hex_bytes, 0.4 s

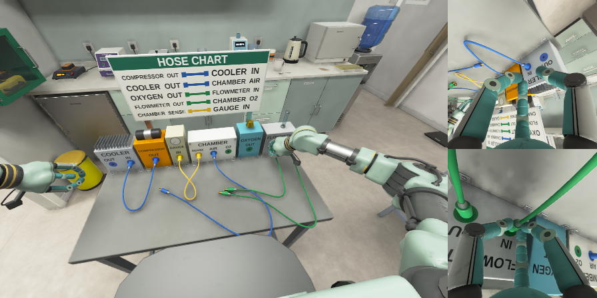R 238 564 559, -22 80 55, -97 -12 -21, 7, tips 0 -25 145, 5 2 148, -4 0 148. L -497 455 320, 21 80 56, -98 12 19, 18, tips 0 34 147, 8 -4 147, -8 -4 147. Base. Camera 1483, 0 70 71, 100 0 0

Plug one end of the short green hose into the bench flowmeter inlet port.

7A87FE83D800800800BA88008008008008008008008008008067FC7F6800800800E0C8008008008008008008008008007FF8007FD
